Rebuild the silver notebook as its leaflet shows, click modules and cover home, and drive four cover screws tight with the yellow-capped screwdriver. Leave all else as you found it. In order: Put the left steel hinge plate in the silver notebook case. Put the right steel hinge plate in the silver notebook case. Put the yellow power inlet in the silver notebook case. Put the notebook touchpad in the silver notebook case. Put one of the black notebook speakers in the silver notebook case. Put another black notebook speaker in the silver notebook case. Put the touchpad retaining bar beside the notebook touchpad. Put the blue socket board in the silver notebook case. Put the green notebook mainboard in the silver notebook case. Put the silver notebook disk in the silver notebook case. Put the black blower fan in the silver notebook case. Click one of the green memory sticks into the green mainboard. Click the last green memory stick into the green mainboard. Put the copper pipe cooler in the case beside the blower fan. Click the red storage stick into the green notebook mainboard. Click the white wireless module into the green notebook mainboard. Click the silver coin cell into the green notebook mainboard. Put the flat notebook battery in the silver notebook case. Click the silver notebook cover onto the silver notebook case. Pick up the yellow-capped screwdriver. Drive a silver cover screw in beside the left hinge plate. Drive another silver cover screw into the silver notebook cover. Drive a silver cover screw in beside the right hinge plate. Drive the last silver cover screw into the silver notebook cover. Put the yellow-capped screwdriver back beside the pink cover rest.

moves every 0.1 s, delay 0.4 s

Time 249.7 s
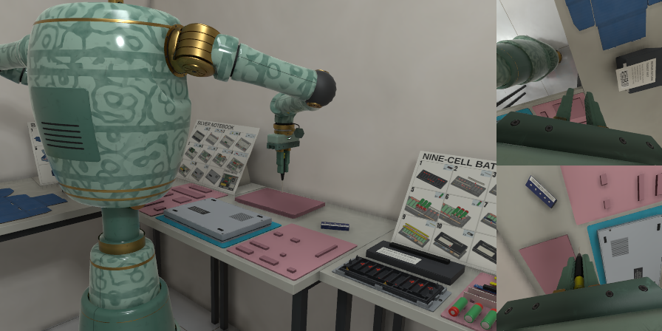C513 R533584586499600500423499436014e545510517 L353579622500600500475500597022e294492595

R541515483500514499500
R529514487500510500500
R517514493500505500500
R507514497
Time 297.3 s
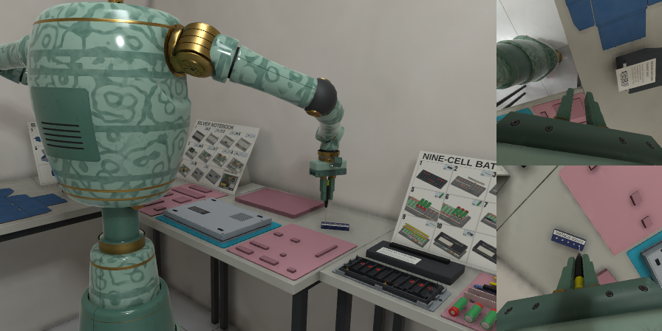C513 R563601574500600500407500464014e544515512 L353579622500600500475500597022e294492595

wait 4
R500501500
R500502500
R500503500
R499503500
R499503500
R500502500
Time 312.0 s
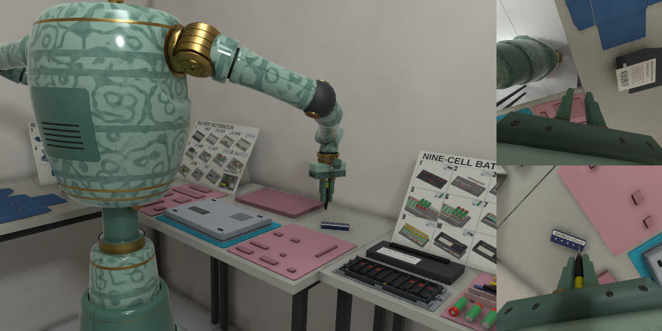C513 R563603574500600499407500464014e543516513 L353579622500600500475500597022e294492595

R500496500
R500496500
hold
hold
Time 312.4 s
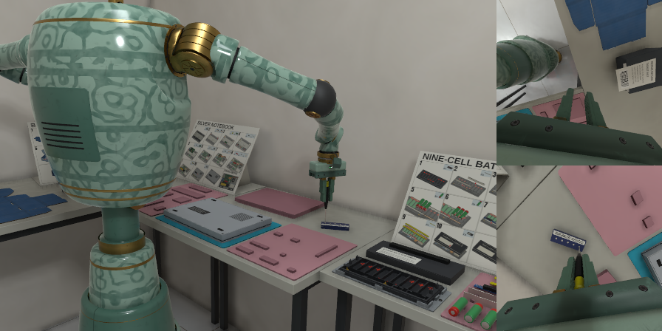C513 R563602574500600499407500464014e543516512 L353579622500600500475500597022e294492595

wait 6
R499501500
R499502500501500500500
R500503499
R500503499
R500503500
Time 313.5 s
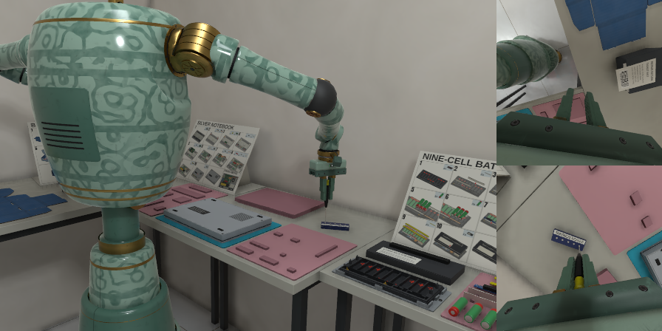C513 R563601575500600499407500464014e543515512 L353579622500600500475500597022e294492595

R500502500
hold
hold
hold
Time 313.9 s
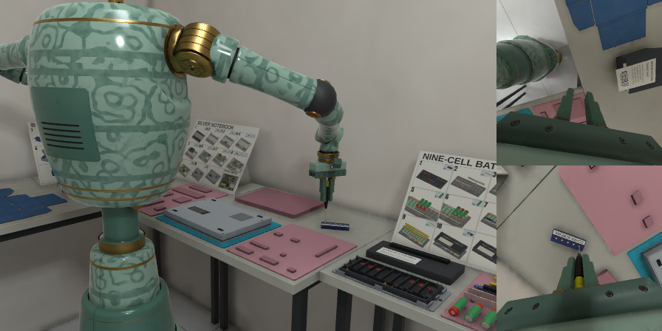C513 R563603574500600500407500464014e543516512 L353579622500600500475500597022e294492595

hold
hold
hold
hold
hold
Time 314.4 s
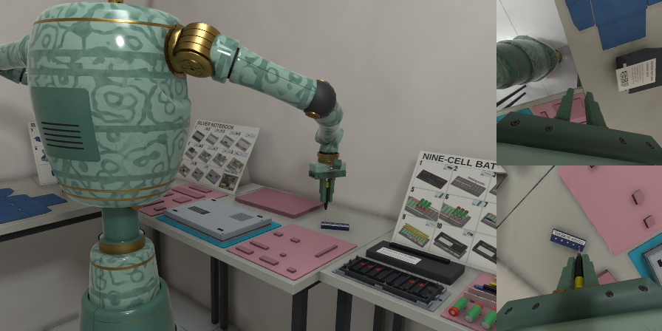C513 R563603574500600500407500464014e543516512 L353579622500600500475500597022e294492595

hold
R500499500
R500498500
R500497500
hold
R500498500
R500497500
R500496500
hold
R500498499
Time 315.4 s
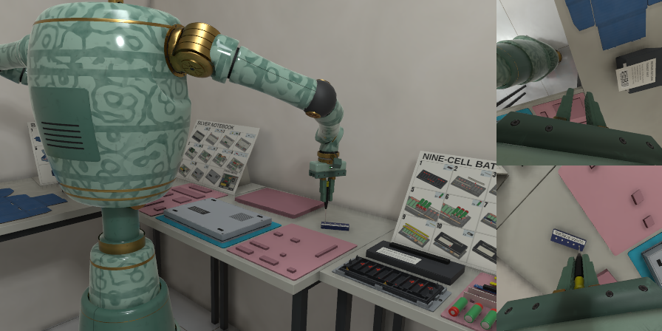C513 R563602574500600500407500464014e543516512 L353579622500600500475500597022e294492595

hold
hold
hold
hold
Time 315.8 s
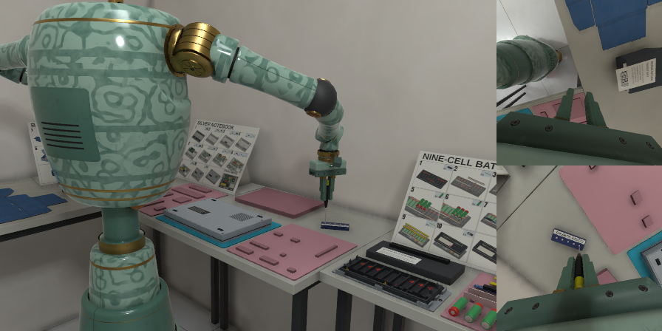C513 R563601574500600500407500464014e544515512 L353579622500600500475500597022e294492595

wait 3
R500501500
R500502500
R500503500
R500503500
R499503500
R499502500
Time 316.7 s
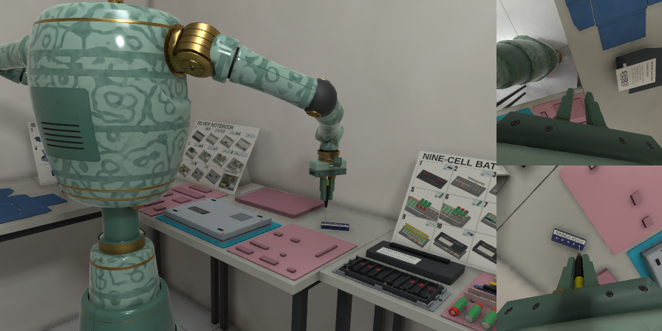C513 R563602574500600500407500464014e543515512 L353579622500600500475500597022e294492595

hold
R500500499
hold
hold
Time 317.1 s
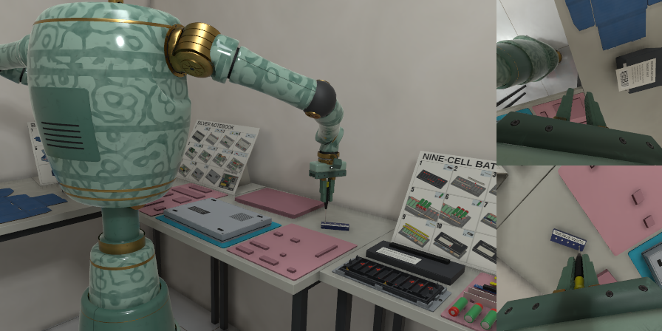C513 R563603575500600500407500464014e543516512 L353579622500600500475500597022e294492595

R500500500
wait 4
R500499500
hold
R500498500
hold
R500497500
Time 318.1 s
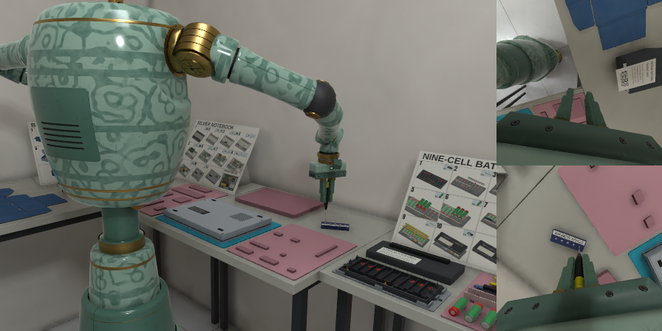C513 R563603574500600500407500464014e543516512 L353579622500600500475500597022e294492595

hold
R500497499
R500496499
hold
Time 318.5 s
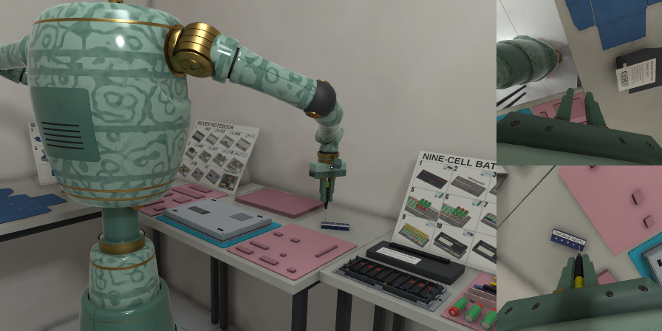C513 R563603574500600500407500464014e543516512 L353579622500600500475500597022e294492595

hold
hold
hold
hold
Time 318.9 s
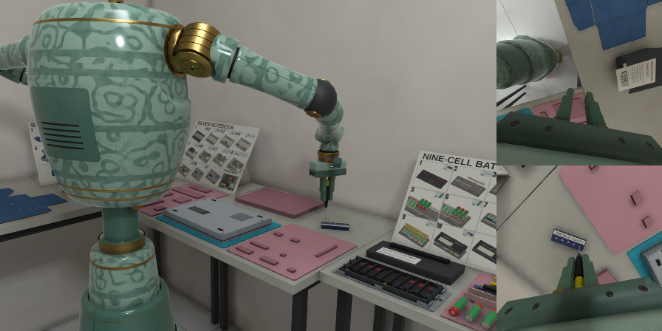C513 R563601574500600500407500464014e544515512 L353579622500600500475500597022e294492595

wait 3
R499489500
R496480501500501500500e505488496
R486481506500505500500e504488499
R472488512500511500500
R460494518500515500500
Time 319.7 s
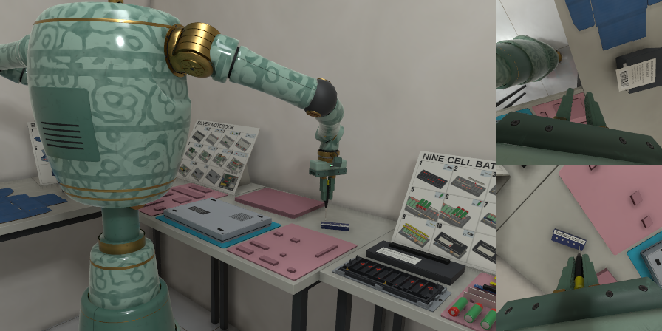C513 R563600574500600500407500464014e544515511 L354579622500600500475500597022e294492595

R453498521500518501500
R451500522500519501500
R450500522500520501500
R450499522500519500500
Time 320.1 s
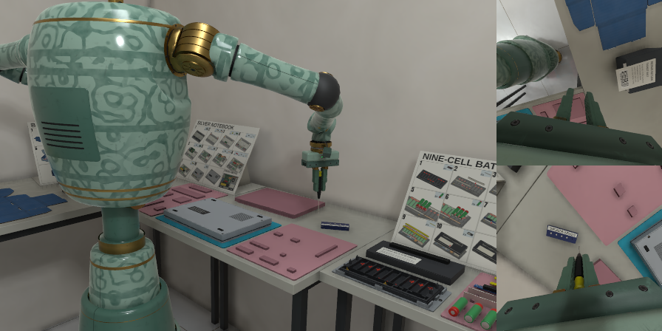C513 R553594579501600500403501478014e545512512 L353579622500600500475500597022e294492595

R450499522500519500500
R450499521500520500500
R451500521501520501500
R450500522501519501500
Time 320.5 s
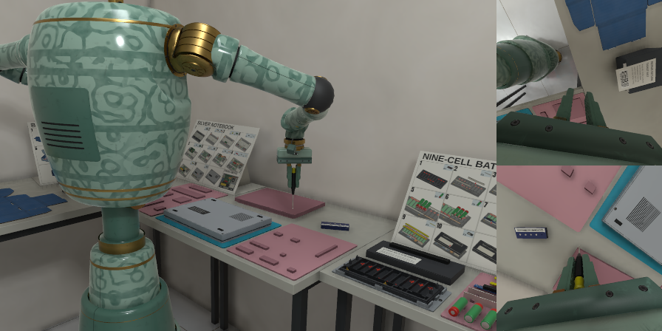C513 R529594590500600500400500509014e542515521 L354579622500600500475500597022e294492595

R450499521500519501500
R450499521500519500500e480503534
R450499522501520500500
R450499522501520500500
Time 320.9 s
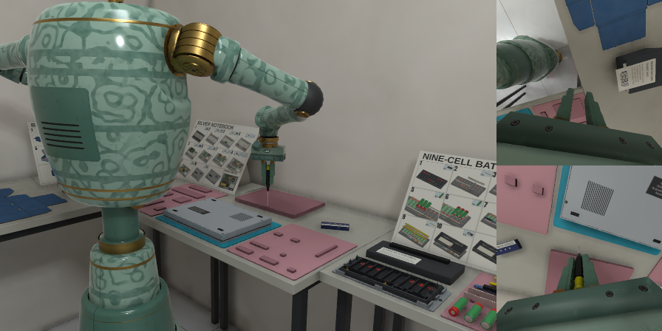C513 R511594598500600500406500533014e536518533 L354579622500600500475500597022e294492595

R451500521500519501500
R450500521500519501500
R451499521501519500500
R452499521501519500500
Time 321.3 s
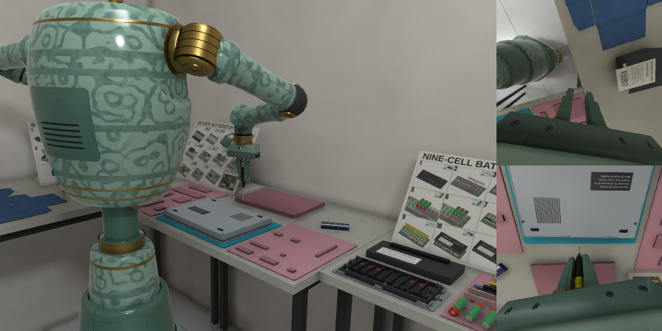C513 R487594608500600500421500562014e527520547 L353579622500600500475500597022e294492595

R455499519501517500500
R465500515501513500500
R477500510501509500500
R489500504
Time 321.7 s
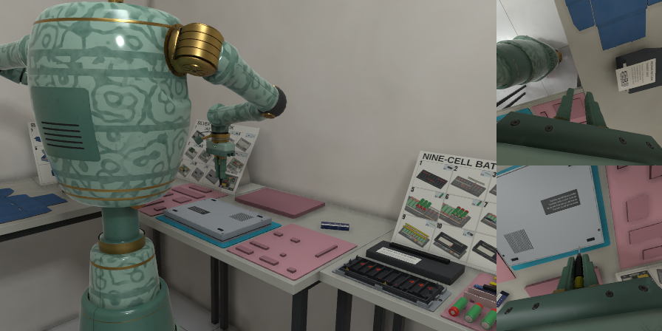C513 R470594616500600499438500579014e512522561 L353579622500600500475500597022e294492595

R497500501
hold
hold
R500500499500501500500
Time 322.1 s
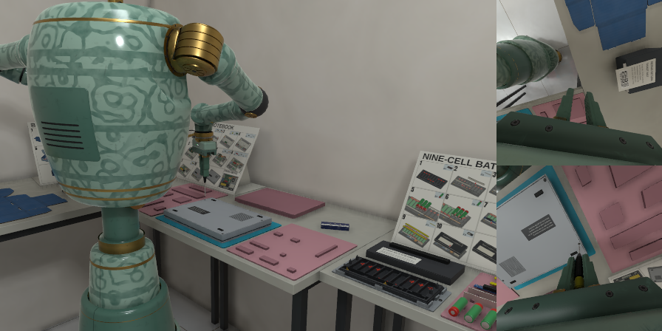C513 R459594621500600500450500587014e503522566 L353579622500600500475500597022e294492595

hold
hold
R500499500
hold
R500499500500497500500
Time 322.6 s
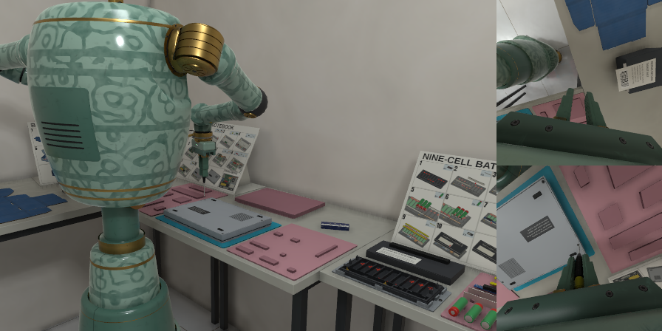C513 R459594621500600500451500587014e503522566 L353579622500600500475500597022e294492595

R501500499500479500500
R503500497500459500500
R502501497500447500500
R501501499499445500500
R501501500499445499500
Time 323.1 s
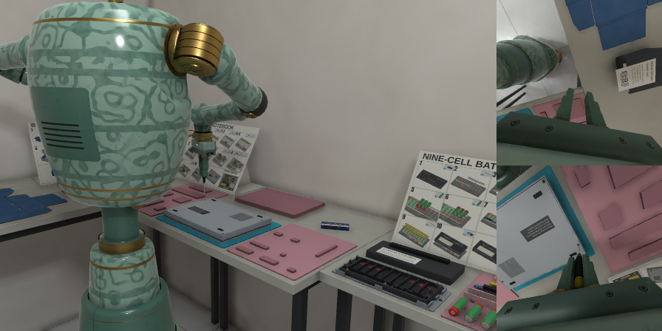C513 R459594621500600500434500575014e503522566 L353579622500600500475500597022e294492595

R501501499499445499500
R500501499500444500500
R500501500500444500500
R500501500500445499500
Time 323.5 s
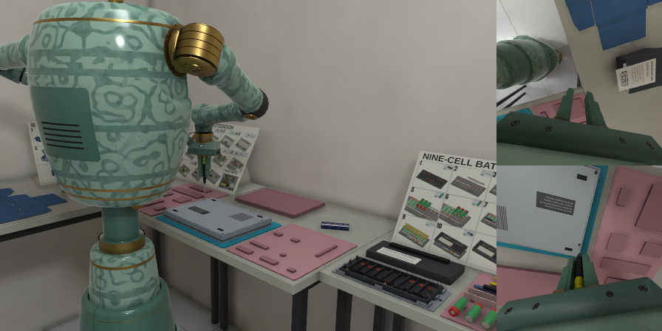C513 R459595621500600499401500515014e503523565 L353579622500600500475500597022e294492595

R500500500500445499500
R500500500500445500500
R501500499500447500500
R501501499500465499500
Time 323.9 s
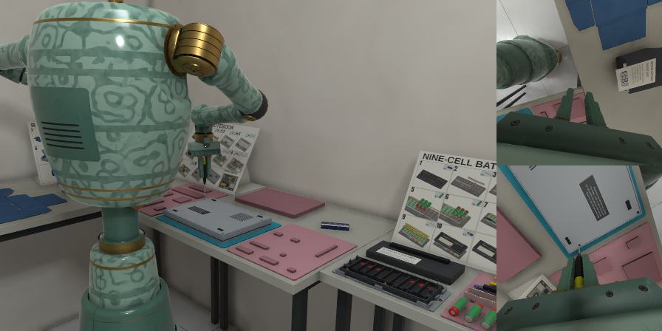C513 R459595620500600500421500438014e503525565 L353579622500600500475500597022e294492595

R500500499500486499500
hold
hold
R500500500500500501500
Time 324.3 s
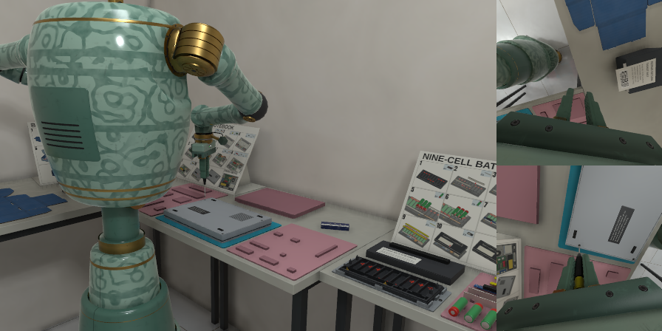C513 R460596620501600500479500402014e503525564 L353579622500600500475500597022e294492595

hold
hold
hold
hold
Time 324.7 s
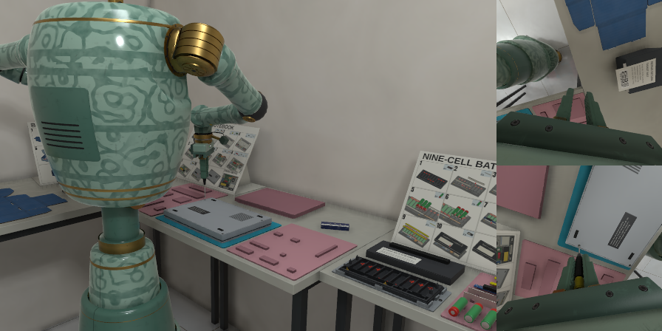C513 R459596620501600500482500402014e503525564 L353579622500600500475500597022e294492595

R499499500500476500500
R499499500500452500500
R499500500500442499500
R500500500500442499500
R500499500500443500500
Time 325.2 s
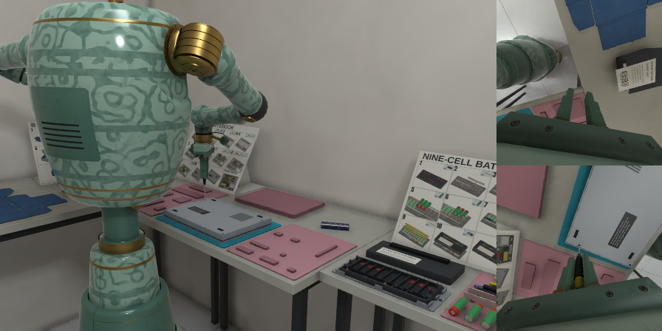C513 R459596620500600500494500400014e503525564 L353579622500600500475500597022e294492595

R500499499500443500500
R500500499499442500500
R500500500499442500500
R500499500500442500500
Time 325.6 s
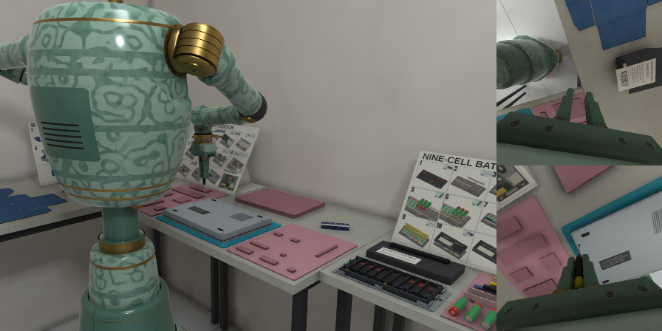C513 R459596621500600500578500437014e503526564 L353579622500600500475500597022e294492595

R500499500500442500500
R500500500500442500500
R500500500500446500500
R500500500500465499500
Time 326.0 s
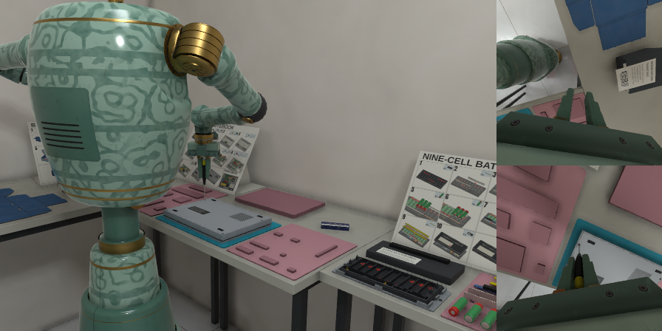C513 R459596621500600500600500506014e503526564 L353579622500600500475500597022e294492595

hold
R500499499500498500500
hold
hold
